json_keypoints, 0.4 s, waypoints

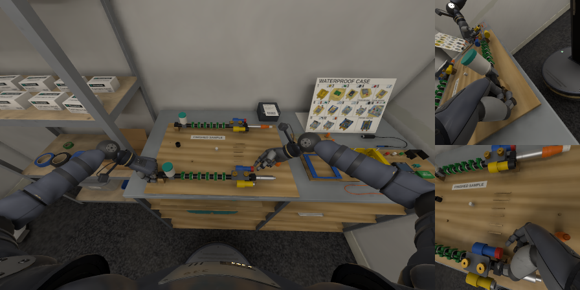R 476 -167 75, -45 71 -54, 77 0 -64, 23, tips 15 20 124, 15 73 126, 6 44 74, -10 40 66, -21 39 59. L 430 308 16, 0 0 -100, 0 100 0, 0, tips 35 -65 102, 21 -42 64, 5 -40 64, -10 -37 59, -22 -37 55. Base. Head 2 50. Camera 127 2 631, 64 2 -77, 3 -100 0
{"right": {"points": [529.8, -251.6, 140.6, 459.2, -166.5, 89.2, 492.2, -166.6, 61.7], "thumb": [14.7, 20.2, 124.1], "index": [15.3, 73.0, 125.8], "middle": [6.1, 43.5, 74.2], "ring": [-10.0, 40.4, 66.2], "little": [-21.4, 39.4, 59.2]}, "left": {"points": [430.1, 308.2, 136.0, 430.1, 318.3, 16.0, 430.2, 298.3, 16.0], "thumb": [34.8, -64.7, 102.2], "index": [20.6, -42.2, 63.7], "middle": [5.0, -39.9, 64.1], "ring": [-9.6, -37.4, 58.6], "little": [-21.9, -37.4, 54.6]}, "base": [0.0, 0.0, 0.000], "head": [0.028, 0.873]}

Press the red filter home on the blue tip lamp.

{"right": {"points": [523.7, -234.7, 129.4, 453.2, -149.6, 78.0, 486.0, -149.7, 50.6], "thumb": [14.7, 21.0, 125.0], "index": [15.1, 72.5, 125.8], "middle": [6.1, 43.6, 74.3], "ring": [-10.1, 40.4, 66.3], "little": [-21.2, 39.5, 59.2]}, "left": {"points": [430.0, 308.2, 136.0, 430.1, 318.3, 16.0, 430.1, 298.3, 16.0], "thumb": [34.7, -65.6, 102.2], "index": [20.7, -42.4, 63.4], "middle": [4.8, -40.1, 64.3], "ring": [-9.6, -37.4, 58.5], "little": [-21.3, -37.7, 54.7]}, "head": [0.030, 0.873]}
